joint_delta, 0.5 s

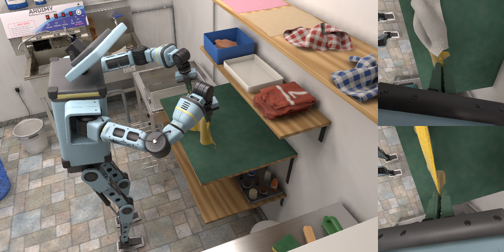R joints 87 42 -52 81 -100 103 -57, 554 -287 1149, 16 22 -96, 99 0 16, 4. L joints 103 4 -77 64 82 -95 134, 550 -15 1149, 15 -8 -99, 95 -26 16, 3. Torso joints 512. Base. Camera 154 -1411 2092, 20 75 -64, 95 -30 -5

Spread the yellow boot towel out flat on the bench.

R498522505500509509482496 L506483490494512510513497 B500500500
